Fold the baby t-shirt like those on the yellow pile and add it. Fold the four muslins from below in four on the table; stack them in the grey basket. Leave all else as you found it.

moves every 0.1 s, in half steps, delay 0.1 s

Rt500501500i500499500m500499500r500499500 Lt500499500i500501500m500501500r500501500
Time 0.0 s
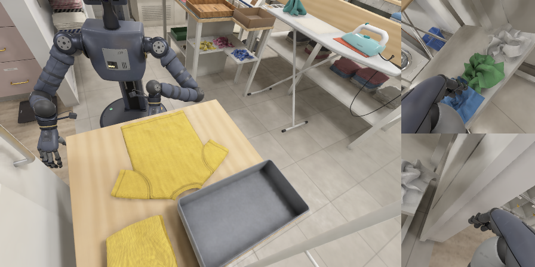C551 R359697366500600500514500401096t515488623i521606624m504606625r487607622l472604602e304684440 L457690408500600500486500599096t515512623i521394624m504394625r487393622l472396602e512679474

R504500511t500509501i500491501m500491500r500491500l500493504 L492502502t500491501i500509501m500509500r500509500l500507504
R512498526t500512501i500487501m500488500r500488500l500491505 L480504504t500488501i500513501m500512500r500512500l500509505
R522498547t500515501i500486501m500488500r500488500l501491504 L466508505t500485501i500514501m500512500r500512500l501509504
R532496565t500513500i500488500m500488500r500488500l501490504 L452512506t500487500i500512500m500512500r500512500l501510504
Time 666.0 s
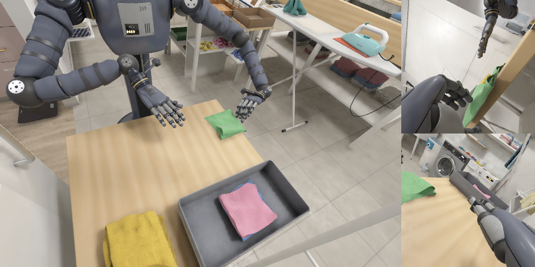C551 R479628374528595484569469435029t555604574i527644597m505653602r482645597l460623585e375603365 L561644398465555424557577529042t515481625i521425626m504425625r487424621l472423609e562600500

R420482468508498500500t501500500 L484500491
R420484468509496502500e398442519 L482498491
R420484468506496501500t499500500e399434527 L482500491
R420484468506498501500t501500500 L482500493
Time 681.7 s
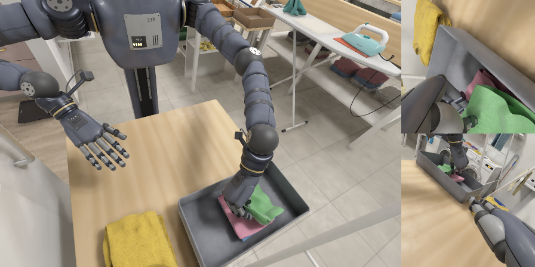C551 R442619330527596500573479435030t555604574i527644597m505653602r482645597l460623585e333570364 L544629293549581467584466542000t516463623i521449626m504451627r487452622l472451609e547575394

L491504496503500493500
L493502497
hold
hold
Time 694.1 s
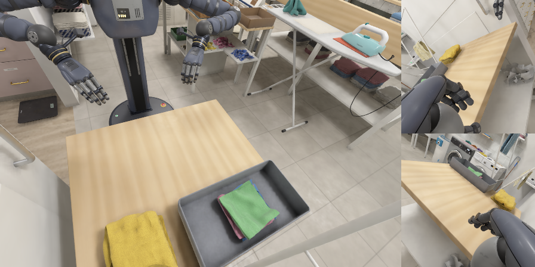C551 R414619389527596500573479435096t515488623i521606624m504607625r487607621l473601604e304569423 L496621430493597476529525592030t515476624i521431625m504431625r488430621l472429609e550586531

L497506513
L499502504
hold
hold
R493514504498502502500t500504501i500496501m500496500r500495500l499495502 L494516499t500505500i500495500m500495500r500496500l500495500
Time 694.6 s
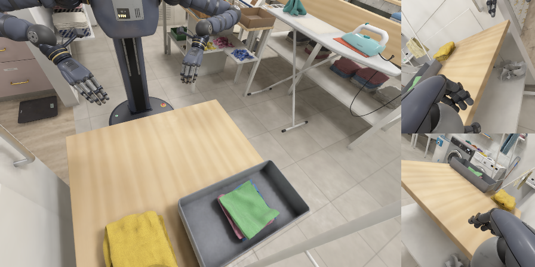C551 R414619389527596500573479435096t515488623i521606624m504607625r487607621l473601604e304569423 L495623432493598480531521593030t515476624i521431625m504431625r488430621l472429609e550585532

R483528508497504505500t500511501i500488501m500488500r500488500l499489505 L488534500r500495500
R471546510493506506500t500513501i500486501m500488500r500488500l500488504 L478552501l500496500
R465558507491508508500t500513500i500489500m500488500r500488500l500487502 L471562498
R464564503491508508500t500512500i500489500m500488500r500488500l500490500 L466564493
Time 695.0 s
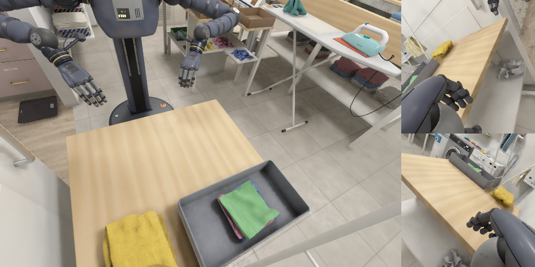C551 R410624390524597496572479434082t515498624i521594626m504596625r488596622l473589609e303569425 L493629432493598480531521593039t515480624i521426625m504426625r488425621l472424609e549589531

R466564495491508508500t500512500i500489500m500488500r500488500l499493499 L463560487
R465564489493510507500t500512500i500489500m500488500r500488500l499499499 L458556482500496498500
R464564485495510505500t500501500i500498500m500496500r500494500l500502500 L454552477
R464564483495510505500t501510499i500495499m500497499r500495500l500499500 L448548474500496500500
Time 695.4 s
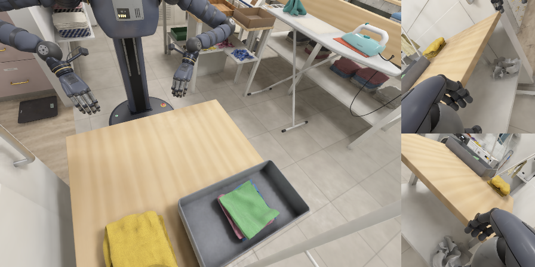C551 R402638389518598489568479430052t515513624i521580626m504581625r488581622l472578609e302570427 L485643430494598480530521593040t515481624i521426625m504426625r488425621l472423609e545601526

R464560483495510505500t500501500i500496500m500497500r500497500l500497500 L446544474500494500500
R471548486497508505500t500504500m500495500r500496500l500497500 L455532479
R480532490i500498500r500498500 L466518485500498500500
R489516494498502502500t501515498i500493499 L484508491500498500500
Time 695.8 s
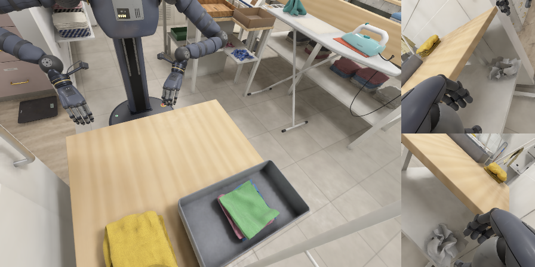C551 R395651386514598485564479426043t515518624i521575626m504577625r488576622l472577609e302572427 L474652424495598480527521594040t515481624i521426625m504426625r488425621l472423609e537614518

Rt500501500i500499500
L500500502
hold
L500500500
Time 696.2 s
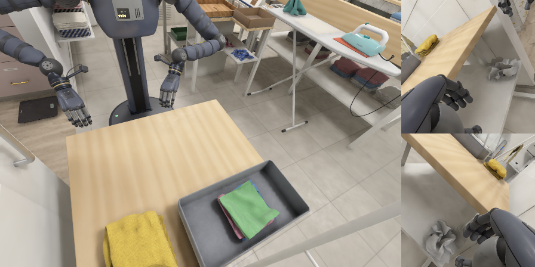C551 R393653385513598484564480426037t515522624i521573625m504575625r488575622l472577609e302573427 L472653423495598480526521594040t515481624i521426625m504426625r488425621l472423609e535616516

R500504500i500501500e500504500 L500506500e500506500
R500514500e500514500 L500516500e500516500
R500526500e500526500 L500526500e500528500
R500538500e500536500 L500536500e500536500
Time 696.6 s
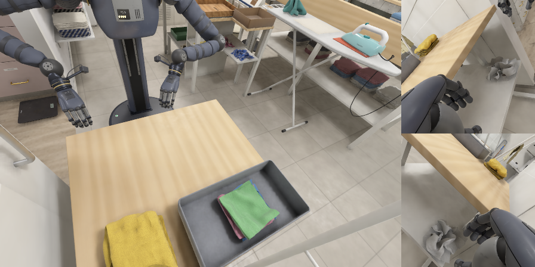C551 R393654385513598484564479426040t515519624i521574626m504575625r488575622l472577609e302574427 L472654423495598480526521594040t515481624i521426625m504426625r488425621l472423609e535617516

R500546500e502544498 L500546500e500542500
R500554500e502548498 L500554500e498546502
R502548500e502546500 L500548500e498544502
R500542502e500542500 L500542500e500540502
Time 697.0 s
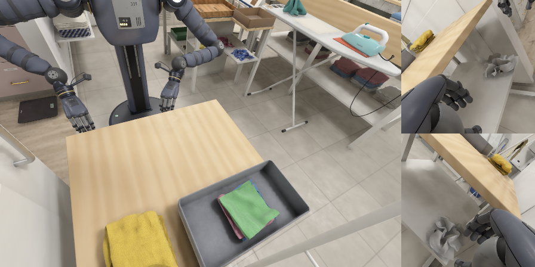C551 R393664385513598484564479426040t515519624i521574626m504575625r488575622l472577609e302583426 L472664423495598480526521594040t515481624i521426625m504426625r488425621l472423609e534626516

R500538500e500540500 L500540500e500540500
R500538500e500540500 L500538500e500540500
R500536500e500538500 L500536500e500538500
R500536502e500536500 L500536500e502538500
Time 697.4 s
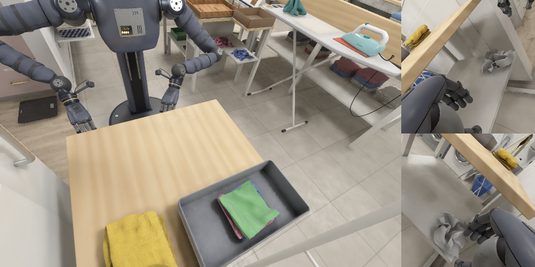C551 R393673385513598484564479426040t515519624i521574626m504575625r488575622l472577609e302592426 L472673423495598480526521594040t515481624i521426625m504426625r488425621l472423609e534635516

R500540500e500540500 L500540502e502540500
R500542500e500542500 L500542500e500542500
R500544500e500542500 L500542500e498542500
R500538500e500540500 L500538500e500540500
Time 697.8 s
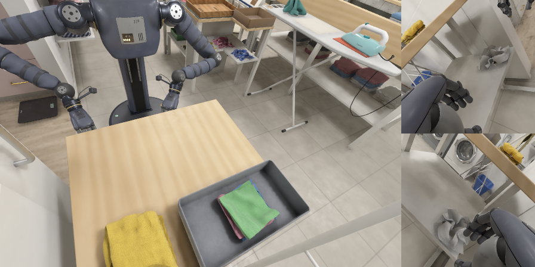C551 R393682385513598484564480426040t515519624i521574626m504575625r488575622l472577609e302601426 L472682423495598480526521594040t515481624i521426625m504426625r488425621l472423609e534643516

R500538500e498540500 L500538500e502540500
R500540500e500542500 L500542500e500542500
R500542500e500542500 L500544500e500542500
R500540500e500540500 L500540500e500542500
